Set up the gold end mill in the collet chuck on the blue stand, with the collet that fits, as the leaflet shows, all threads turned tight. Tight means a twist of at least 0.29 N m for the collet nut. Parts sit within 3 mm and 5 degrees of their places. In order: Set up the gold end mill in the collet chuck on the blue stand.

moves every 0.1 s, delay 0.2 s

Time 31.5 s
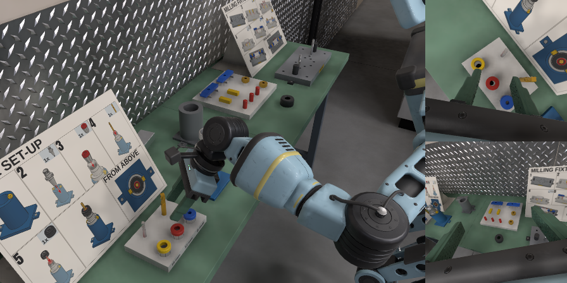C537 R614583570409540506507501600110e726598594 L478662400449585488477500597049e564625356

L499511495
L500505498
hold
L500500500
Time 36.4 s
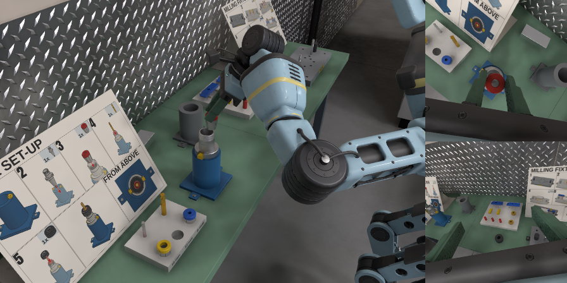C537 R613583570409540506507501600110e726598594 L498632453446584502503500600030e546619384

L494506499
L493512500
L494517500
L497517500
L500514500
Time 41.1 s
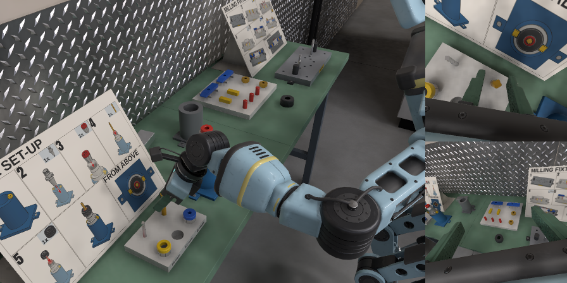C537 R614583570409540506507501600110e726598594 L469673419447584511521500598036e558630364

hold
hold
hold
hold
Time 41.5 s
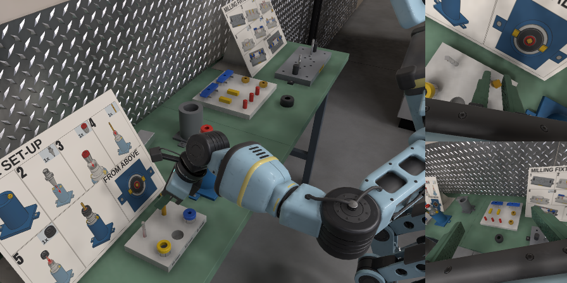C537 R614583570409540506507501600110e726598594 L469674419447584511521500598012e558630364

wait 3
L500494500
L500487500
L500477500
L501468502
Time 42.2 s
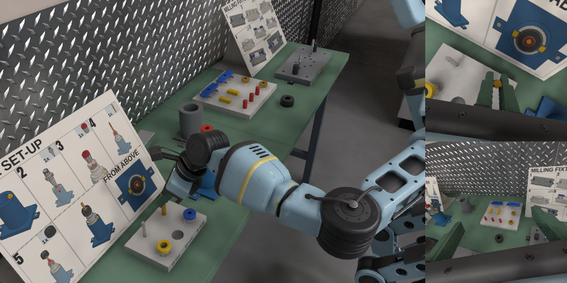C537 R613583570409540506507501600110e726598594 L469672419447584511521500598011e558630364

L506459507
L511454513500501500500
L518456521500502500500
L523460527500502500500
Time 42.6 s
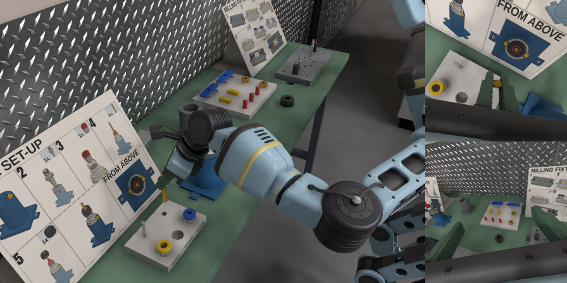C537 R613583570409540506507501600110e726598594 L471657421447584512522500598011e557626365

L526464531500502499500
L527465532500502499500e491488513
L528466532500503500500
L528467531500503500500
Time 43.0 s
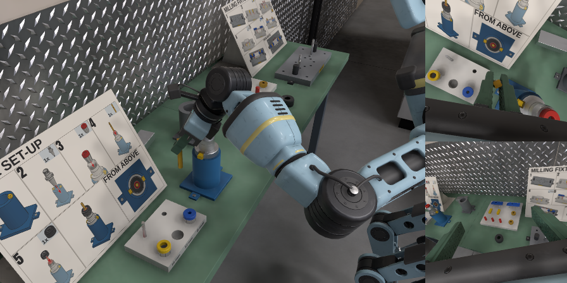C537 R614583570409540506507501600110e726598594 L481640433448584513525500597011e554622368

L526471530
L523475528500502500500
L520485524
L516495518
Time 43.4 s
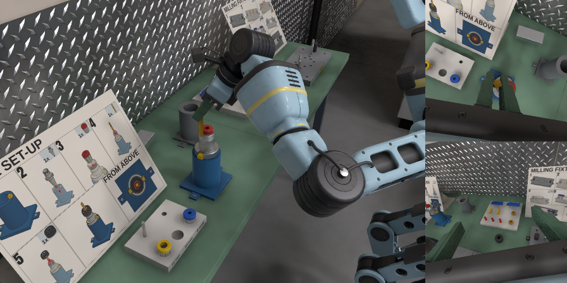C537 R614583570409540506507501600110e726598594 L493626446448584515528500596011e550618375

L509503511
L503507505
L501506501500501499500
hold
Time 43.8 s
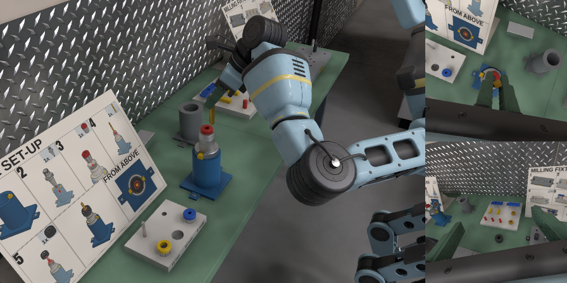C537 R614583570409540506507501600110e726598594 L499625453448584515529501596011e548616380

hold
hold
L499500500
L496500501
L495500501
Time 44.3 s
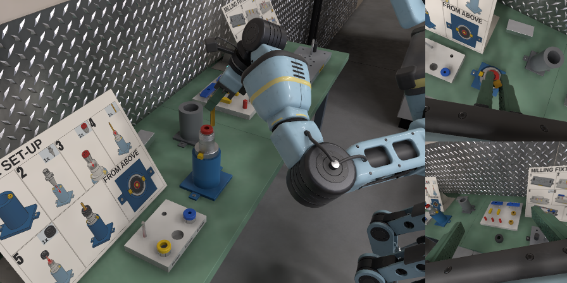C537 R614583570409540506507501600110e726598594 L499626453449585516530500595011e548617380

L495500501
L495501501
L496502501
L497503501
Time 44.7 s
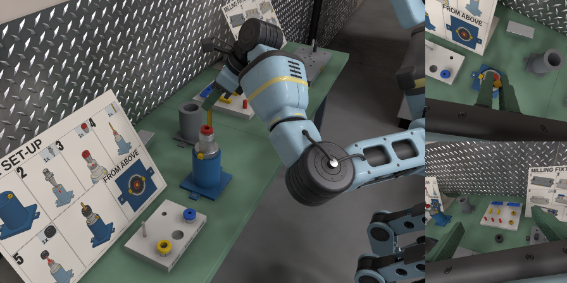C537 R613583570409540506507501600110e726598594 L497626453449585516530500595011e548617381

L498504501
L498505500
L499505500
L500505500
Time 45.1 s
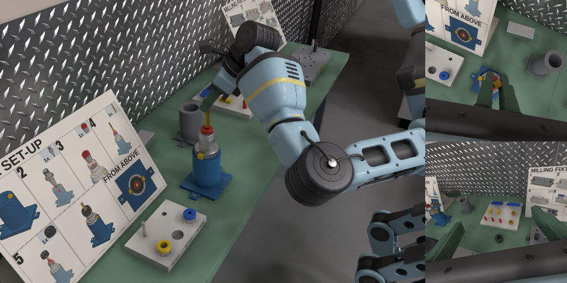C537 R614583570409540506507502600110e726598594 L495627454449585516530500595011e547617381

L501505500
L500506500
L500505500
L500505500
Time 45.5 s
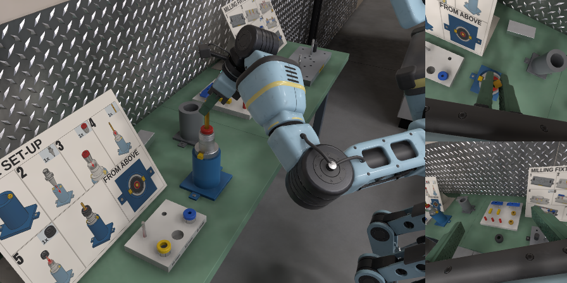C537 R613583570409540506507501600110e726598594 L495630454449585516530500595011e548618381

L500505500
L500505500
L501505500
L501505500
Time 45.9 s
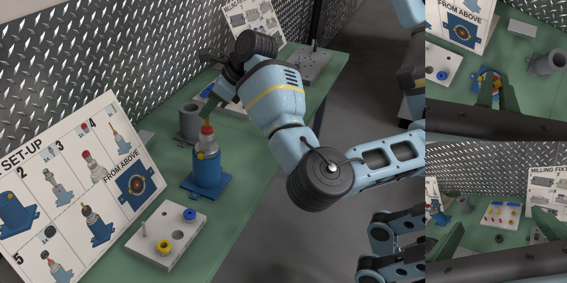C537 R614583570409540506507501600110e726598594 L495632454449585516530500595011e548619380

L500505500
L500505499
L500505499
L500505500
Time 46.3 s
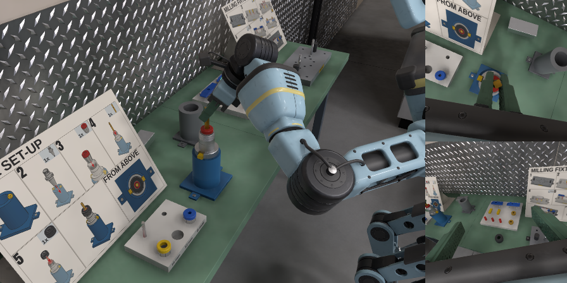C537 R614583570409540506507502600110e726598594 L495634454449585516530500595011e548620380

L500505500
L500505500
L500504500
L500503500500500501525
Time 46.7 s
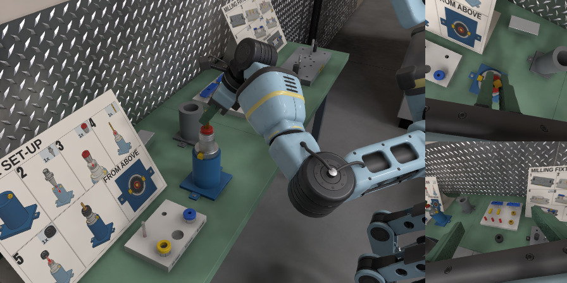C537 R614583570409540506507502600110e726598594 L495637454449585516530500595011e549621379

hold
hold
hold
hold
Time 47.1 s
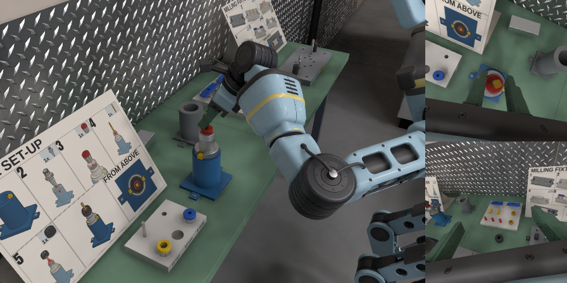C537 R614583570409540506507501600110e726598594 L495638454448584516530500595035e549622378

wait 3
L500494500
L500487500
L501478501
L503472504500501499500e496485509
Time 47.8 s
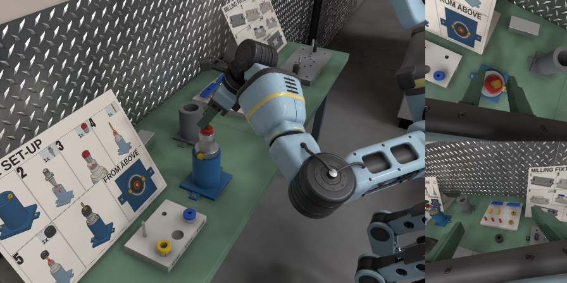C537 R613583570409540506507501600110e726598594 L495636454448584516530500595036e549622379

L509470514500503499500
L517474526500505500500
L523491536500506500500
L527508541500507500500
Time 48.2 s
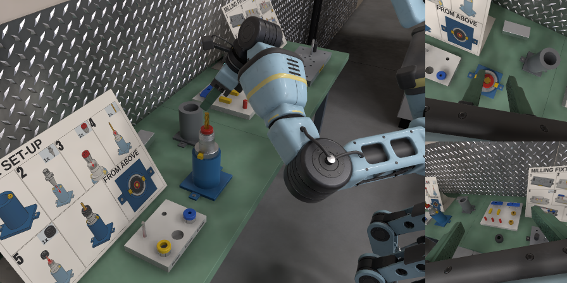C537 R614583570409540506507501600110e726598594 L498624458450585517533500594036e547616383

L528518541500507500500
L527520541500508500500
L527520542500509500500
L528520542500509500500
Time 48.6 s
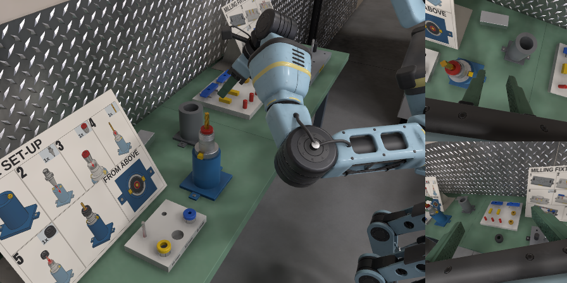C537 R613583570409540506507501600110e726598594 L510627475451584522542500591036e544617393

L528520541500509500500
L528520541500509500500e497506527
L528519542501509500500
L528519541500510500500
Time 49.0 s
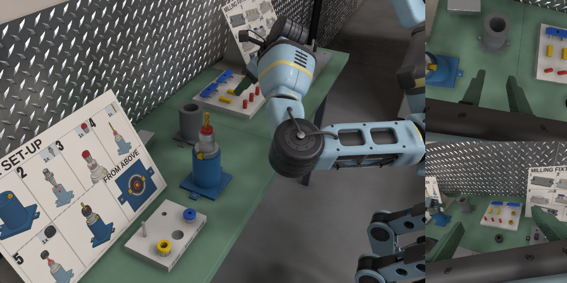C537 R614583570409540506507501600110e726598594 L522636493455585529554501584036e542621405

L528520542500510500500
L528520542500509500500
L528520542500509499500
L528519541501510499500
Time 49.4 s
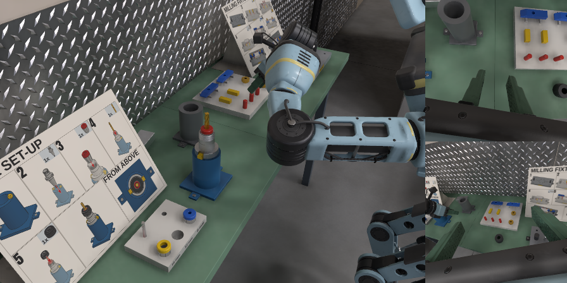C537 R614583570409540506507501600110e726598594 L534645511459585535566501576036e541624419

L528519540501509500500
L528520540500509500500
L529520542500509500500
L529519542500508500540
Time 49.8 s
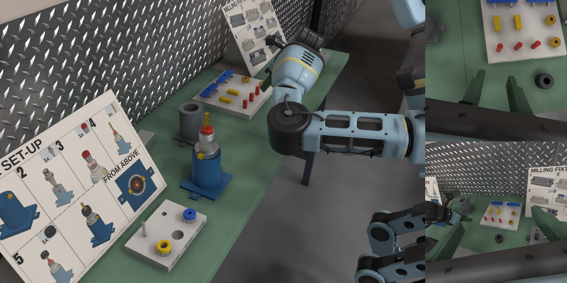C537 R613583570409540506507501600110e726598594 L547653529465585540575500566036e544628434

L528520541501507500500
L527520539501507500500
L525520536500506500500
L522519531500505500500
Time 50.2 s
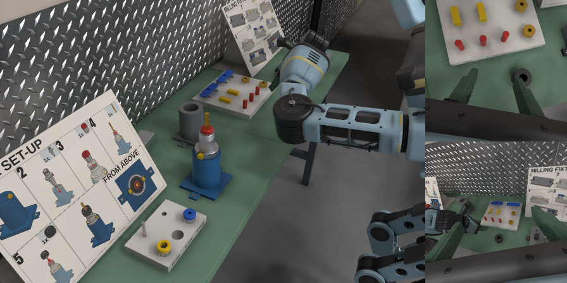C537 R614583570409540506507501600110e726598594 L559662547470585544582500557066e550632449

L517518524501503500500
L512517517501502500500
L506513510
L503510505
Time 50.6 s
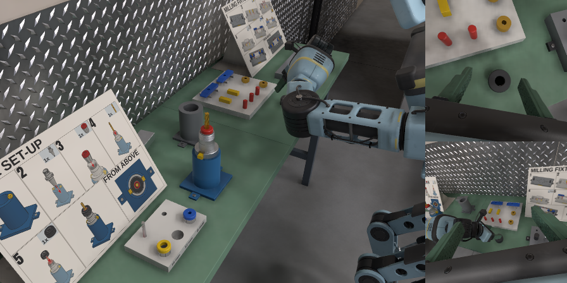C537 R614583571409540506507501600110e726598594 L568670559473585546586500551076e558635461

hold
hold
L500500500
hold
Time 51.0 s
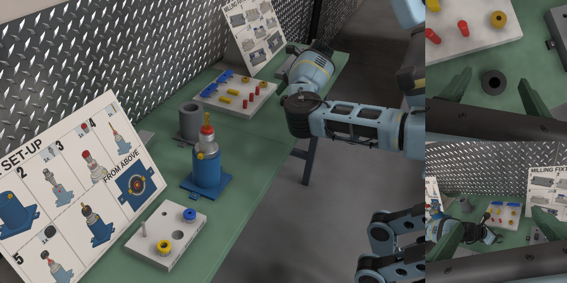C537 R614583570409540506507501600110e726598594 L569674561473585546586499551076e560637463

hold
L500503500
L501508501
L501515501
L501519501500500501500
L500518501
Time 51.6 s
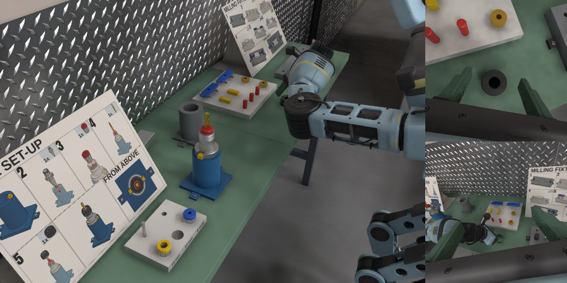C537 R614583570409540506507501600110e726598594 L570675561473585546586499551076e560638463

L500515501
L500511500
L500507499
L500503499
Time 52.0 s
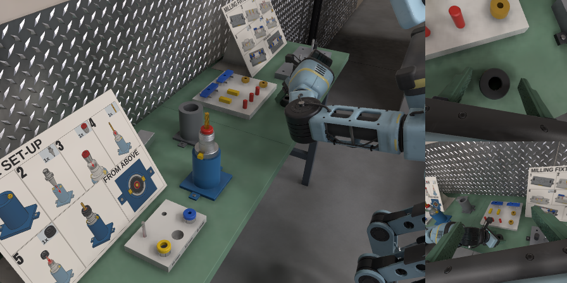C537 R614583570409540506507502600110e726598594 L570683562472584546586500551076e561642463

L500501500
hold
L500500500500500500460
L500500500500500500460
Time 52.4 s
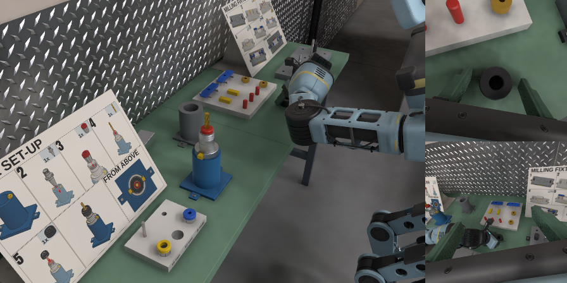C537 R614583570409540506507501600110e726598594 L570685562473584546586500551076e562643462

L500500500500500500460
L500500500500500500460
L500500500500500500490
L500500500500500500490
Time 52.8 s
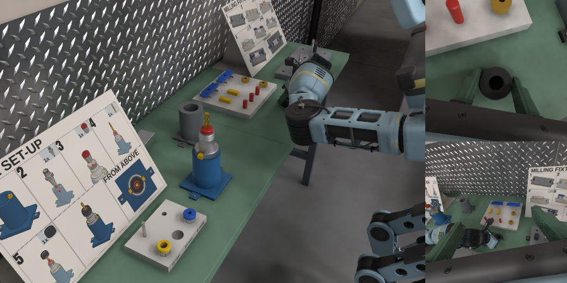C537 R614583570409540506507501600110e726598594 L570685562473584546586500551050e562643462

L500500500500500500490
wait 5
L500494500
L500486500e498489501
L498476497
L496470492500499500500
L488467480500497500500
